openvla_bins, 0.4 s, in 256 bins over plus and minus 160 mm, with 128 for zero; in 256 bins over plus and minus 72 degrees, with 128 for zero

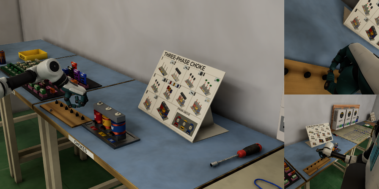R -276 61 1613, 1 94 35, 94 -13 31, 0, tips 18 34 106, 19 54 108, 7 44 64, -10 42 58, -22 41 52. Base. Camera 663, -1 -94 -35

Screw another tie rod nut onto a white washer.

159 102 83 128 127 128 0 128 128 128 128 128 128 128 128 128 128 128 128 128 128 128 128 128 128
